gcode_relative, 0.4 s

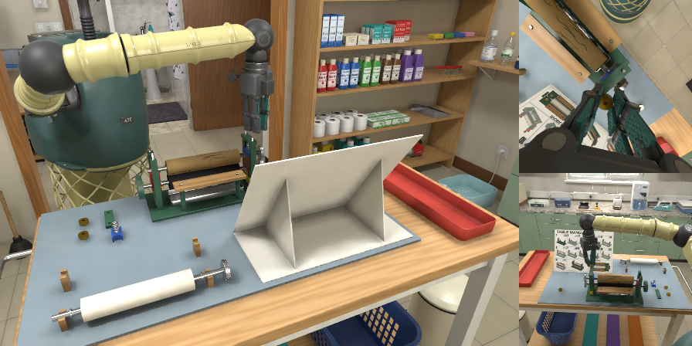R 788 35 1092, -1 -1 -100, 0 100 -1, 20. Base. Camera 1388 -725 1439, -54 70 -46, 79 61 0

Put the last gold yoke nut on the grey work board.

G91 G1 X59.5 Y63.4 Z4.4 A0.2 B-0.5 C-48.7 S10.3
